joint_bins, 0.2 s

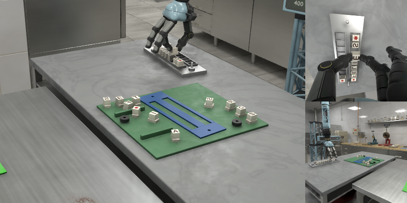R joints 48 38 0 123 13 14 -39, 451 -410 86, 12 -4 -99, 92 -37 12, 16, tips 0 -21 175, 30 94 176, 0 18 177, -30 95 176. Torso joints 653. Camera 1883 734 702, -68 -60 -42, -66 75 2

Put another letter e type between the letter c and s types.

122 132 123 125 127 131 132 1 128 128 128 128 128 128 128 128 128 128 128 128 128
